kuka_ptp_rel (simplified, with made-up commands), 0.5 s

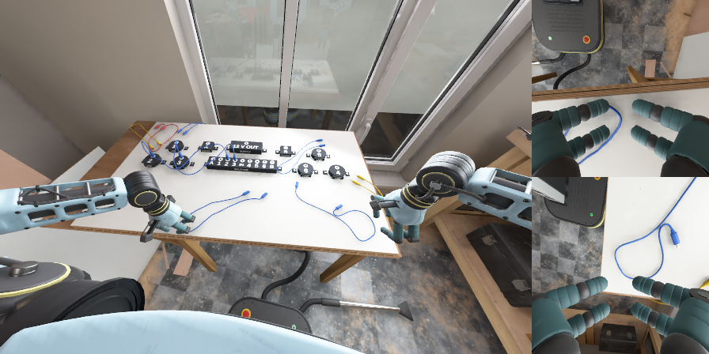R joints 106 68 -116 120 -91 77 -144, 405 -264 116, 0 0 -100, 96 27 0, 26, tips 19 -21 109, 19 21 109, -19 21 109, -19 -21 109. L joints 34 94 -65 129 72 -64 -48, 308 357 21, 0 0 -100, -3 100 0, 24, tips 19 20 109, 19 -20 109, -19 -20 109, -19 21 109. Torso joints 693. Base. Head 12 50. Camera 127 16 588, 62 13 -77, 21 -98 0

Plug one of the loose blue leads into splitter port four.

R: GRIP(25.5)
L: PTP_REL {A1 4.57, A2 6.11, A3 5.42, A4 5.08, A5 9.23, A6 -5.53, A7 -2.14}
L: GRIP(25.7)
L: SET_middle({middle_x 0.0, middle_y -1.1, middle_z -0.3})
